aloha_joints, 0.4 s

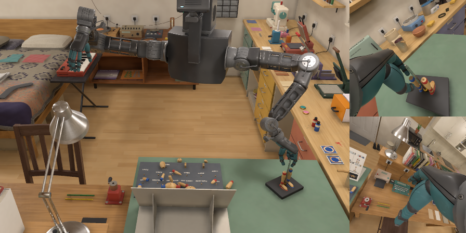R joints 107 79 -67 103 -93 94 -156, 478 -434 610, 0 0 -100, 100 0 0, 96, tips 15 -12 123, 21 106 124, 4 106 125, -13 107 122. L joints -24 98 -21 122 30 -76 143, 342 547 142, 10 9 -99, -13 -99 -11, 14, tips 15 -27 124, 15 -67 126, 7 -44 74, -10 -40 66. Torso joints 762. Base. Camera 1705 370 1186, -82 -24 -52, -29 96 0
[-0.411, 1.703, -0.370, 2.127, 0.523, -1.321, 2.502, 0.14, 0.015, -0.027, 0.124, 0.015, -0.067, 0.126, 0.007, -0.044, 0.074, -0.010, -0.040, 0.066, 1.876, 1.377, -1.173, 1.802, -1.619, 1.647, -2.730, 1.00, 0.015, -0.012, 0.123, 0.021, 0.106, 0.124, 0.004, 0.106, 0.125, -0.013, 0.107, 0.122, 0.762, 0.000, 0.000, 0.000]

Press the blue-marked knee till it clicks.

[-0.416, 1.659, -0.346, 2.120, 0.515, -1.367, 2.499, 0.14, 0.015, -0.027, 0.124, 0.015, -0.067, 0.125, 0.007, -0.043, 0.074, -0.010, -0.040, 0.065, 1.876, 1.377, -1.173, 1.802, -1.619, 1.646, -2.730, 1.00, 0.015, -0.012, 0.123, 0.021, 0.106, 0.124, 0.004, 0.106, 0.125, -0.013, 0.107, 0.122, 0.762, 0.000, 0.000, 0.000]
